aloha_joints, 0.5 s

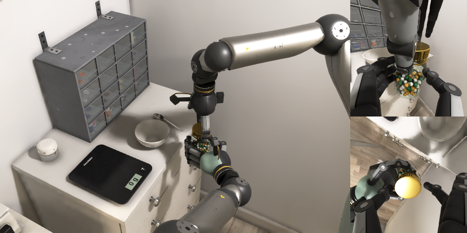R joints 142 20 -134 88 -73 49 -159, 563 -198 137, -1 0 -100, 56 -83 0, 66, tips 0 -43 145, 23 100 131, 0 41 146, -23 100 131. L joints 108 9 -124 115 12 -59 -158, 564 -194 79, 75 -65 -14, -65 -76 1, 57, tips 0 40 144, 23 -34 146, 0 -35 147, -23 -35 147. Torso joints 552. Camera 281 513 845, 35 -67 -65, -88 -47 0
[1.887, 0.153, -2.156, 2.009, 0.216, -1.030, -2.759, 0.45, 0.000, 0.040, 0.144, 0.023, -0.034, 0.146, 0.000, -0.035, 0.147, -0.023, -0.035, 0.147, 2.478, 0.354, -2.339, 1.528, -1.276, 0.850, -2.778, 0.53, 0.000, -0.043, 0.145, 0.023, 0.100, 0.131, 0.000, 0.041, 0.146, -0.023, 0.100, 0.131, 0.552]

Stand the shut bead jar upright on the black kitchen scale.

[1.887, 0.154, -2.155, 2.009, 0.215, -1.030, -2.758, 0.34, 0.000, 0.013, 0.138, 0.023, -0.018, 0.143, 0.000, -0.018, 0.143, -0.023, -0.018, 0.144, 2.477, 0.355, -2.338, 1.529, -1.276, 0.847, -2.776, 0.29, 0.000, -0.028, 0.145, 0.023, 0.092, 0.139, 0.000, 0.028, 0.146, -0.023, 0.092, 0.139, 0.552]
